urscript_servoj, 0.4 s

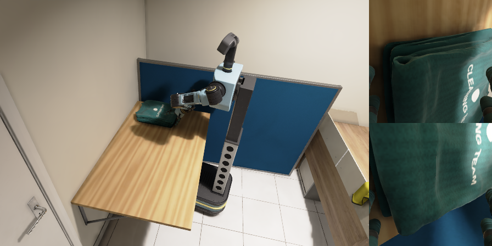R joints -15 13 -11 105 0 -45 9, 470 -216 83, 67 5 -74, 73 13 67, 112, tips 19 -67 131, 19 66 131, -19 66 131, -19 -66 131. L joints 65 -2 -125 83 -157 76 127, 437 -24 83, 67 8 -74, 73 12 67, 112, tips 19 67 131, 19 -67 131, -19 -67 131, -19 66 131. Torso joints 849. Base. Camera -119 1403 1259, 23 -75 -62, -93 -35 8
servoj([-0.2673, 0.2236, -0.1914, 1.8248, -0.0019, -0.7912, 0.1641]) # right
rq_move(0) # right
set_thumb([0.019, -0.067, 0.131]) # right
set_index([0.019, 0.066, 0.131]) # right
set_middle([-0.019, 0.066, 0.131]) # right
set_ring([-0.019, -0.066, 0.131]) # right
servoj([1.1321, -0.0325, -2.1858, 1.4507, -2.7378, 1.3280, 2.2224]) # left
rq_move(0) # left
set_thumb([0.019, 0.067, 0.131]) # left
set_index([0.019, -0.067, 0.131]) # left
set_middle([-0.019, -0.067, 0.131]) # left
set_ring([-0.019, 0.066, 0.131]) # left
set_torso([0.849])
set_base([0.000, 0.000, 0.0000])

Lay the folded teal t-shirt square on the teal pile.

servoj([-0.3155, 0.2364, -0.1813, 1.8927, -0.0005, -0.8097, 0.1670]) # right
set_thumb([0.019, -0.066, 0.131]) # right
set_middle([-0.019, 0.066, 0.132]) # right
servoj([1.1401, -0.0268, -2.1800, 1.5090, -2.7429, 1.3720, 2.2426]) # left
set_thumb([0.019, 0.066, 0.131]) # left
set_index([0.019, -0.066, 0.130]) # left
set_middle([-0.019, -0.066, 0.131]) # left
set_base([0.000, 0.000, 0.0001])
